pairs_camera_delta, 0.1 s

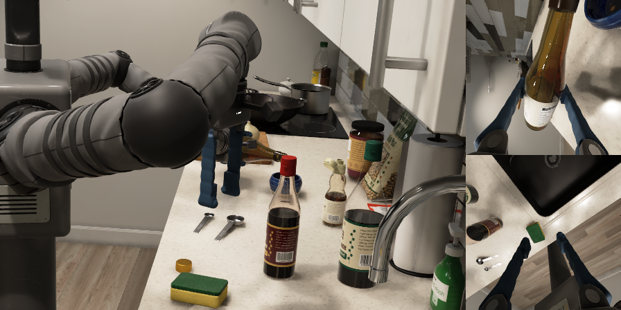R -22 62 1113, -7 96 27, -49 21 -85, 60. L 28 -20 1937, 39 9 92, -23 97 1, 70. Camera 601, 6 -96 -27

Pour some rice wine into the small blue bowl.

R: position x=+0 y=+0 z=+0 rotation rx=+0.1 ry=+0.1 rz=-0.1 | L: position x=+0 y=+0 z=-1 rotation rx=-0.2 ry=+0.0 rz=-0.2 grip=-9
